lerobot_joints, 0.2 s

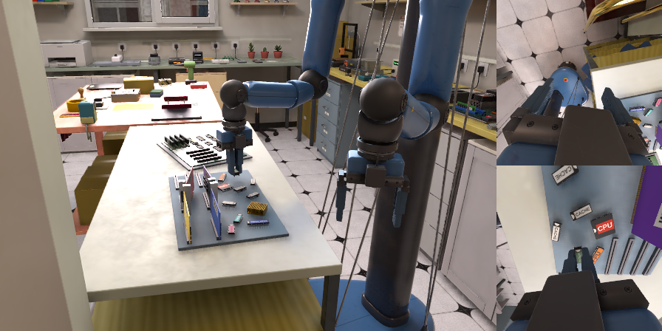R joints -15 2 97 0 -99 -77, 436 -117 45, 0 1 -100, 100 4 0, 13. L joints 28 -6 118 0 -111 25, 354 365 114, 1 1 -100, 81 -59 0, 94. Torso joints 805. Base. Camera 827 879 477, -37 -85 -37, -92 40 0
{"right_j1.pos": -15.2, "right_j2.pos": 2.0, "right_j3.pos": 96.6, "right_j4.pos": 0.4, "right_j5.pos": -98.6, "right_j6.pos": -77.0, "right_grip.pos": 14, "left_j1.pos": 28.5, "left_j2.pos": -5.9, "left_j3.pos": 117.6, "left_j4.pos": -0.2, "left_j5.pos": -110.7, "left_j6.pos": 25.4, "left_grip.pos": 100, "t1.pos": 805.4, "forward.pos": 0.0, "left.pos": 0.0, "turn_left.pos": 0.0}

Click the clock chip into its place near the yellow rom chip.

{"right_j1.pos": -8.1, "right_j2.pos": 1.8, "right_j3.pos": 98.6, "right_j4.pos": 0.3, "right_j5.pos": -100.5, "right_j6.pos": -84.0, "right_grip.pos": 0, "left_j1.pos": 28.4, "left_j2.pos": -5.9, "left_j3.pos": 117.6, "left_j4.pos": -0.2, "left_j5.pos": -110.8, "left_j6.pos": 25.4, "left_grip.pos": 100, "t1.pos": 805.3, "forward.pos": -0.1, "left.pos": 0.0, "turn_left.pos": 0.0}
